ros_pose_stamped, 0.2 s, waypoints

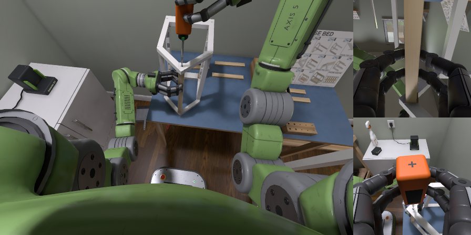R 479 36 557, 3 89 -46, 100 -2 2, 35, tips 19 -25 145, 18 25 145, -18 27 145, -18 -24 145. L 482 43 254, -1 -100 -1, 100 -1 0, 15, tips 18 15 145, 18 -16 146, -18 -16 146, -18 15 145. Base. Camera 92 8 734, 44 6 -90, 13 -99 0
right_pose: {position: {x: 0.4786, y: 0.0362, z: 0.5566}, orientation: {x: -0.608, y: -0.601, z: -0.376, w: 0.358}}
right_gripper: {position: 0.0347}
right_thumb: {thumb_x: 0.0190, thumb_y: -0.0254, thumb_z: 0.1454}
right_index: {index_x: 0.0184, index_y: 0.0253, index_z: 0.1453}
right_middle: {middle_x: -0.0184, middle_y: 0.0268, middle_z: 0.1452}
right_ring: {ring_x: -0.0184, ring_y: -0.0239, ring_z: 0.1451}
left_pose: {position: {x: 0.4823, y: 0.0428, z: 0.2541}, orientation: {x: 0.504, y: 0.499, z: -0.500, w: 0.497}}
left_gripper: {position: 0.0145}
left_thumb: {thumb_x: 0.0182, thumb_y: 0.0150, thumb_z: 0.1448}
left_index: {index_x: 0.0184, index_y: -0.0156, index_z: 0.1457}
left_middle: {middle_x: -0.0184, middle_y: -0.0155, middle_z: 0.1455}
left_ring: {ring_x: -0.0184, ring_y: 0.0151, ring_z: 0.1447}
base: {forward: 0.0000, left: 0.0000, turn_left: 0.000}

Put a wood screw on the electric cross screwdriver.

right_pose: {position: {x: 0.4828, y: 0.0367, z: 0.5485}, orientation: {x: -0.614, y: -0.598, z: -0.371, w: 0.358}}
right_gripper: {position: 0.0200}
right_thumb: {thumb_x: 0.0179, thumb_y: 0.0137, thumb_z: 0.1232}
right_index: {index_x: 0.0164, index_y: -0.0266, index_z: 0.1104}
right_middle: {middle_x: -0.0184, middle_y: -0.0264, middle_z: 0.1111}
right_ring: {ring_x: -0.0184, ring_y: 0.0268, ring_z: 0.1103}
left_pose: {position: {x: 0.4842, y: 0.0431, z: 0.2546}, orientation: {x: 0.502, y: 0.501, z: -0.499, w: 0.498}}
left_gripper: {position: 0.0000}
left_thumb: {thumb_x: 0.0179, thumb_y: -0.0207, thumb_z: 0.1203}
left_index: {index_x: 0.0184, index_y: 0.0346, index_z: 0.1047}
left_middle: {middle_x: -0.0184, middle_y: 0.0344, middle_z: 0.1049}
left_ring: {ring_x: -0.0184, ring_y: -0.0326, ring_z: 0.1060}
base: {forward: 0.0001, left: 0.0001, turn_left: 0.000}
